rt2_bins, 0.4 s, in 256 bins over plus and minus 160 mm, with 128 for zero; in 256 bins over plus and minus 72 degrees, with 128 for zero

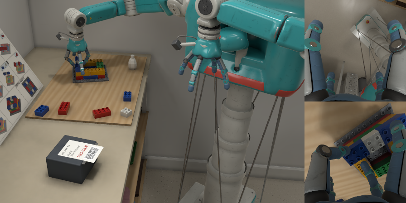R 198 -677 888, -10 -12 -99, -85 53 2, 31, tips 0 -21 121, 76 0 122, 0 23 123, -81 0 120. L 354 -7 1090, 0 0 -100, 0 -100 0, 126, tips 0 73 123, 73 0 123, 0 -73 123, -73 0 123. Base. Camera 1184 359 1541, -72 -47 -51, -56 83 4

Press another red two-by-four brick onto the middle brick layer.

0 188 165 140 132 125 114 176 128 123 129 142 128 120 128 132 128 120 128 122 128 128 128 128 128 128 0 128 128 128 128 128 128 128 128 128 128 128 128 128 128 128
